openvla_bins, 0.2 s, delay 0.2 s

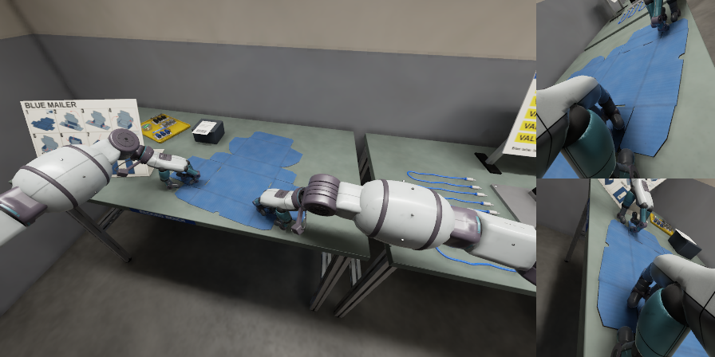R 8 138 690, -10 66 75, -78 -52 35, 19, tips 24 30 133, 25 86 135, 8 54 93. L -326 27 803, 12 68 72, -96 27 -9, 20, tips 24 -30 133, 25 -86 135, 8 -54 93. Base. Camera 583, 0 -72 -70

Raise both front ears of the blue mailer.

147 128 128 127 120 121 34 128 128 128 128 128 128 128 128 128 142 138 118 128 120 121 36 128 128 128 128 128 128 128 128 128 128 128 128
